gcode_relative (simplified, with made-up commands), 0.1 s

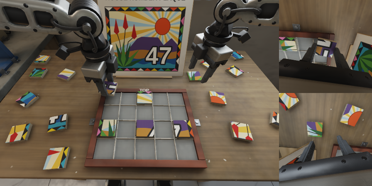R 449 -222 67, 0 1 -100, -95 -31 0, 66. L 391 102 67, 0 0 -100, 98 -19 0, 51. Base. Head -1 53. Camera 114 -1 387, 61 -1 -80, -2 -100 0

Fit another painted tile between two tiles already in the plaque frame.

T1 G91 G1 X13.5 Y-18.3 Z-0.3 A0.2 B0.1 C1.9 S66.3
T2 G91 G1 X-8.9 Y-11.9 Z-0.1 A0.1 B-0.1 C0.6 S46.3
